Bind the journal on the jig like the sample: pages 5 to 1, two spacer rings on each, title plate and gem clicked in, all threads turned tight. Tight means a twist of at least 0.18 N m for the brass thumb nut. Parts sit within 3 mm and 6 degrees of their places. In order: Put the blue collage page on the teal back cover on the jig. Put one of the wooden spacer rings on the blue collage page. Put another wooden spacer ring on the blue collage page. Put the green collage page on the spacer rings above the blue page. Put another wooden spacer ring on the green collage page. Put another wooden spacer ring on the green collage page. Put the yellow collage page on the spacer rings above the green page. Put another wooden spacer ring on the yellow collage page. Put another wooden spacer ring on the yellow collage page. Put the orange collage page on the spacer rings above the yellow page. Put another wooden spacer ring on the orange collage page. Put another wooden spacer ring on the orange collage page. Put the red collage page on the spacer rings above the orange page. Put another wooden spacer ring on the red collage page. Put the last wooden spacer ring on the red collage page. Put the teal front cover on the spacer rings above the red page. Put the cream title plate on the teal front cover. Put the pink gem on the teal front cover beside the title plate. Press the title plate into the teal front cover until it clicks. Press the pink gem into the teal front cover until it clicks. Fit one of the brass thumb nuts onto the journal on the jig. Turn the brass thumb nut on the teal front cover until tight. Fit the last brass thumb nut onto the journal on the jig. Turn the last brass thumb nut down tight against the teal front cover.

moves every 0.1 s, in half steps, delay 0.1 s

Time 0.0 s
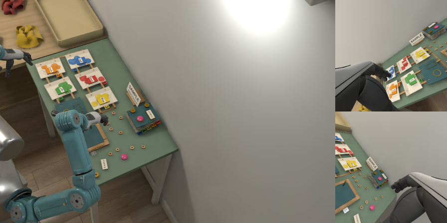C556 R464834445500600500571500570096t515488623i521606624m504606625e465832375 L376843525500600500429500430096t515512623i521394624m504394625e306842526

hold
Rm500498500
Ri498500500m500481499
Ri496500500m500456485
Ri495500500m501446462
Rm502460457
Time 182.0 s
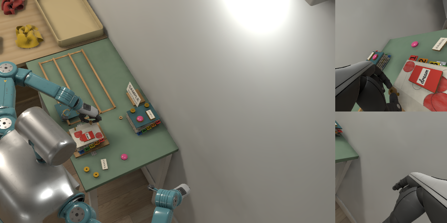C556 R557874392500600500577500564072t515488623i516606624m506544574e518845308 L456901496500600500400500492005t518468606i518440608m506456569e363850520

L500518500
Li500501500
Lt500501500i500499500
Lt500502500i500498500
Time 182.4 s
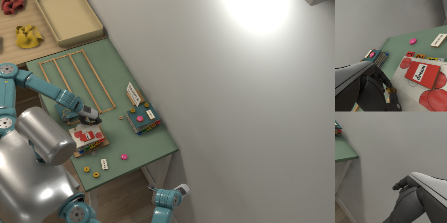C556 R557874392500600500577500564072t515488623i516606624m506544574e518845308 L456905496500600500400500492005t518468606i518440608m506456569e363851520

Lt500503500i500498500
Lt500503500i500497500
Lt500503500i499495500
hold
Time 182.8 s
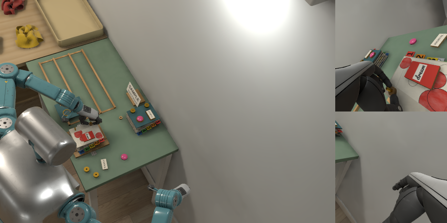C556 R557874392500600500577500564072t515488623i516606624m506544574e518845308 L455905496500600500400500492010t518471606i518437608m506456569e363851520

Li499496500
hold
hold
hold
L502474502500498500500m500500501
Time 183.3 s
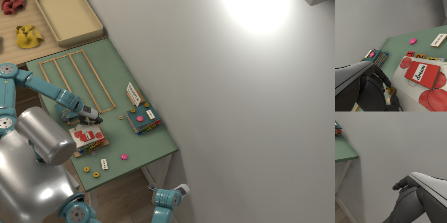C556 R557874392500600500577500564072t515488623i516606624m506544574e518845308 L455905496500600500400500492014t518473606i517432608m506456569e363851520

L505450505500496500500m500500503e508472501
L524448515500486500500m500500504
L547466528500472502500i500501500
L567492543500460500500m500500502
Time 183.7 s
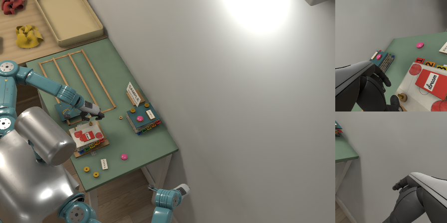C556 R557874392500600500577500564072t515488623i516606624m506544574e518845308 L459896498500600500401500485014t518473606i517432608m506456572e365847521

L578514550502454500500
L578530552502454500500m500500501
L578540550500454500500e585516497
L576548550500454498500
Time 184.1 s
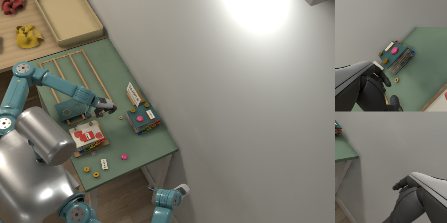C556 R557874392500600500577500564072t515488623i516606624m506544574e518845308 L474899508499600500411499455013t518473606i517433608m506457574e381849522

L571552547502458498500
L556552535502466498500
L539546525502476498500
L520528515502488498500
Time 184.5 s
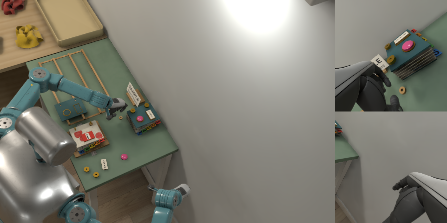C556 R557874392500600500577500564072t515488623i516606624m506544574e518845308 L488910516500600500427499432013t518473606i517433608m506457574e398854519

hold
L500502500500500500500
hold
hold
L502510496
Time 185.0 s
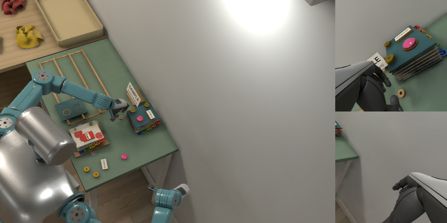C556 R557874392500600500577500564072t515488623i516606624m506544574e518845308 L489912518500600500429500430013t518473606i517433608m506457574e401856518

L505522493
L505528493
L503526494
L500522498
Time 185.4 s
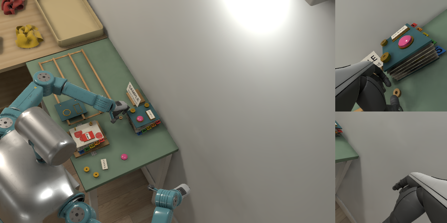C556 R557874392500600500577500564072t515488623i516606624m506544574e518845308 L490916517500600500429500430013t518473606i517433608m506457574e402858517

L500520498e502502498
hold
hold
L500504500
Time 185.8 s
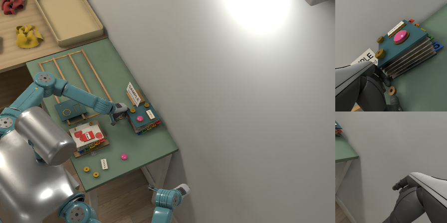C556 R557874392500600500577500564072t515488623i516606624m506544574e518845308 L490919516500600500429500430013t518473606i517433607m506457574e402859517

Lt500495500i501504501
hold
Li500504500
Li500505500
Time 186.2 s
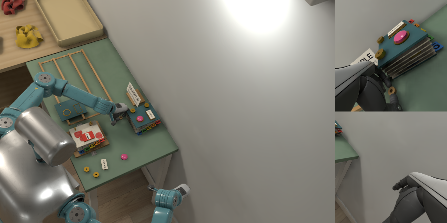C556 R557874392500600500577500564072t515488623i516606624m506544574e518845308 L491919516500600500429500430007t518469606i518436607m506457574e402859517

Lt500499500
Lt500502500i500500501
Lt500501499i500500499m500500499
Lm500500497
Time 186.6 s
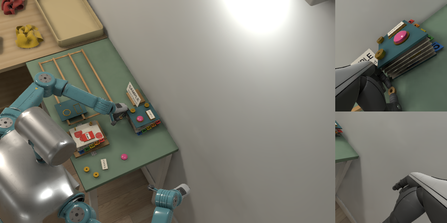C556 R557874392500600500577500564072t515488623i516606624m506544574e518845308 L491919516500600500429500430006t518469606i518439607m506457574e402859517

L498502500t500498500i500502500
L498500500m500500497
L500498500t500499500
Lm500500498
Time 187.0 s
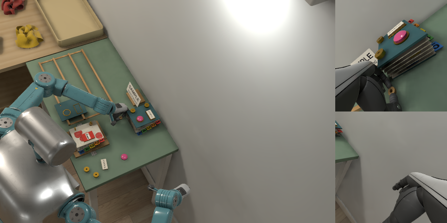C556 R557874392500600500577500564072t515488623i516606624m506544574e518845308 L490919516500600500429500430006t518468606i518439607m506456570e402859517

Lt500498499i500502499
hold
hold
L500492500
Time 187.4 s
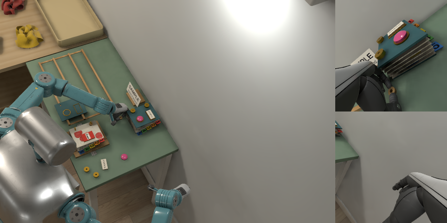C556 R557874392500600500577500564072t515488623i516606624m506544574e518845308 L490919516500600500429500430005t518468606i518440607m507456569e402859517

L500480500
L500464500
L500448500
L500430500
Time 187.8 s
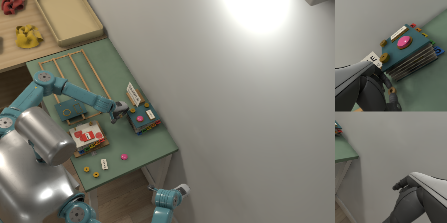C556 R557874392500600500577500564072t515488623i516606624m506544574e518845308 L490914516500600500429500430005t518468606i518440607m507456569e402857517

L500418500
L500424500e499458504
L500440500
L500466502
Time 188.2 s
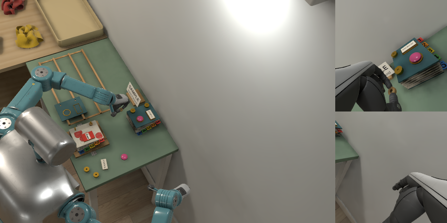C556 R557874392500600500577500564072t515488623i516606624m506544574e518845308 L490898516500600500429500430005t518468606i518440607m507456569e402850518

hold
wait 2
L500502500
R500496500
R500492500e498490498 L500502500e500496498
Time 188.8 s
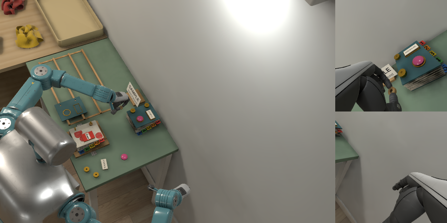C556 R557874392500600500577500564072t515488623i516606624m506544574e518845308 L490895516500600500429500430005t518468606i518440607m507456569e402847518

R500486500e496480498 L500502500e499492494
R498482498e496476498 Le499488492
R498476500e496472498 Le499488492
R500474500e498470498 Le499486490
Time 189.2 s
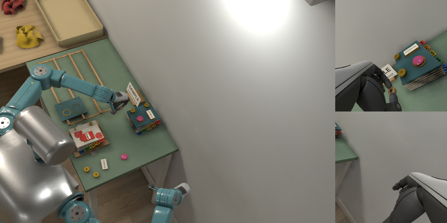C556 R557871392500600501577500564072t515488623i516606624m506544574e518842308 L490896516500600500429500430005t518468606i518440607m507456569e401846517

R500470500e498466498 Le500482488
R500462500e498462498 L500502498e500480486
R500460500e498460500 Le500478486
R500460500e498458500 Le500476484
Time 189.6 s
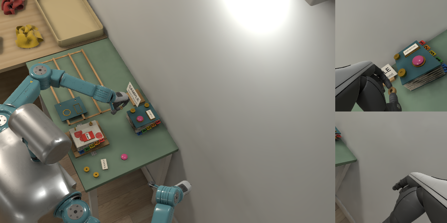C556 R557865392500600501577500564072t515488623i516606624m506544574e518835308 L490896516500600500429500430005t518468606i518440607m507456569e401842515

R500458500e498458500 Le500476484
R500456500e498460500 L500502500e500478484
R500456500e500464502 Le500480484
R500456500e500466502 Le500480484
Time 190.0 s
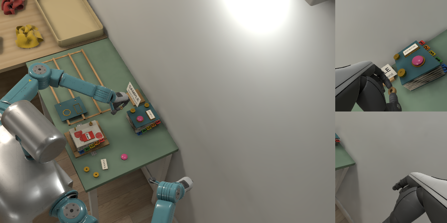C556 R556856392500600501577500564072t515488623i516606624m506544574e517826308 L490896516500600500429500430005t518468606i518440607m507456569e401837512

R500456500e500466502 L500500500e500480482
R500456500e498462502 Le502476482
R500460500e498462502 Le502476482
R502462502e498464502 L500500500e502478482
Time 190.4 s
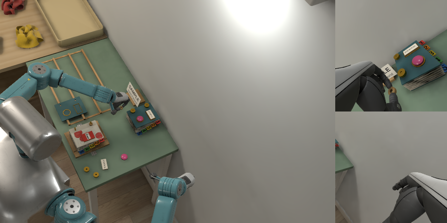C556 R556846392500600500577500564072t515488623i516606624m506544574e517818309 L490896516500600500429500430005t518468606i518440607m507456569e401833508

R502466502e498466500 Le503478480
R500468500e496464499 Le505476480
R500474500e498470500 Le504480484
R500478500e498480500 L498500500e502486488
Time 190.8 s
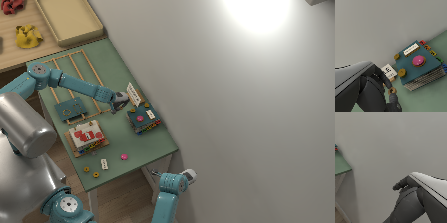C556 R557839392500600500577500564072t515488623i516606624m506544574e517811309 L491896516500600500429500430005t518468606i518440607m507456569e402828504

R502482502e500488502 L500500500e503492490
R500486500 Le501492494
R500492500 L500498500
hold
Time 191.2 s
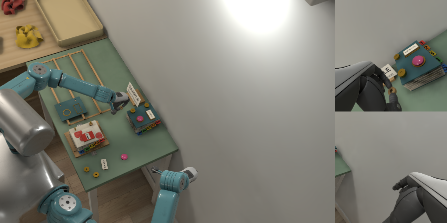C556 R557835392500600500577500564072t515488623i516606624m506544574e517807309 L491896516500600500429500430005t518468606i518440607m507456569e403825502

hold
hold
L474494485500506500500
L447490469500514500500
